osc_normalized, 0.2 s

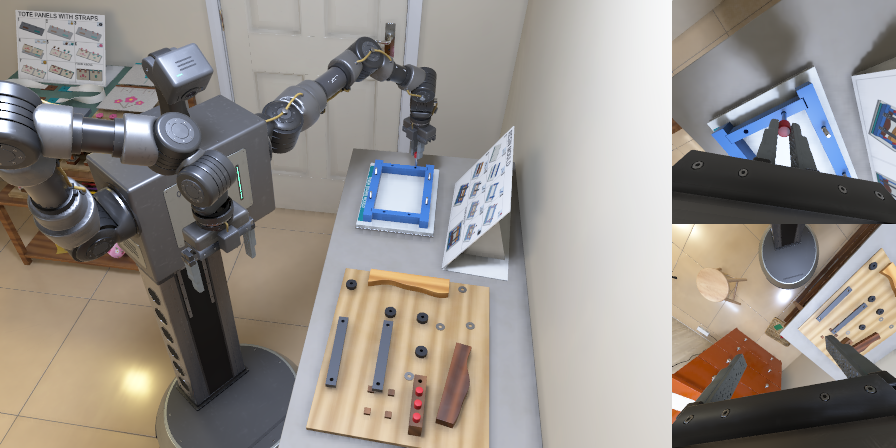R 364 -130 495, 0 0 -100, 0 100 0, 110. L 76 839 112, 0 0 -100, 99 -11 0, 16. Base. Camera 1043 -508 1282, -53 52 -67, 71 70 -1

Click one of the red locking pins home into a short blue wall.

[0.000, 0.000, 0.000, 0.000, 0.000, 0.000, -1.00, 0.004, -0.001, -0.029, 0.000, 0.000, 0.000, 0.85, 0.000, 0.000, 0.000]
